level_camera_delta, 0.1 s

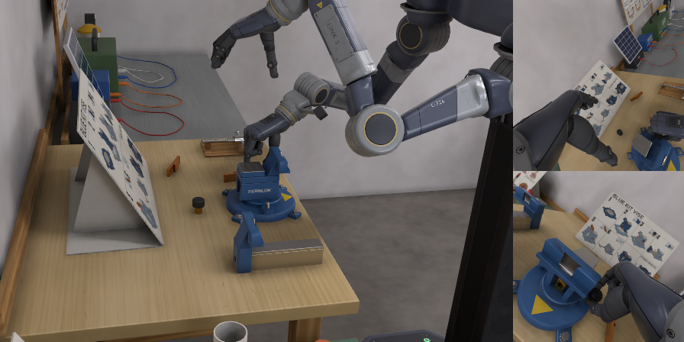R 24 625 1369, -18 97 -18, -88 -24 -42, 13, tips 14 27 124, 15 65 125, 7 45 62, -10 43 56, -22 42 51. L -6 347 1261, -7 99 14, 95 11 -29, 96, tips 15 12 123, 21 -106 124, 4 -106 125, -13 -107 122, -28 -104 102. Base. Camera 692, 2 42 91, 100 -4 0

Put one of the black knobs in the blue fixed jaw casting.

R500500500500500500487t501503499i500496499r500500500l500500500 L500500500 B500500500
